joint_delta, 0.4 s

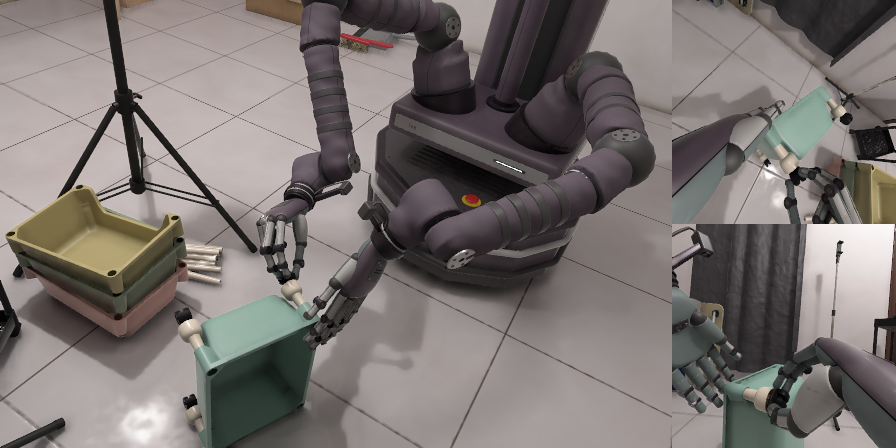R joints 19 61 22 102 -19 -52 1, 760 -88 320, 58 53 -62, 79 -20 57, 19, tips 14 24 139, 23 58 140, 6 59 140, -9 37 57, -23 36 52. L joints 25 79 56 62 113 -40 -88, 763 -46 352, 6 -88 -47, -63 -41 66, 32, tips 61 -118 83, 27 -159 110, 4 -171 116, -19 -161 111, -41 -136 96. Torso joints 5. Camera 1334 326 1024, -67 -38 -63, -57 82 11

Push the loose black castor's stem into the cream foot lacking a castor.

R505490500511498500503535t501485500i500519500m500517500r500495509l501498505 L556422526596509481526499t500500500i500501500m500500500r500500500l500501500
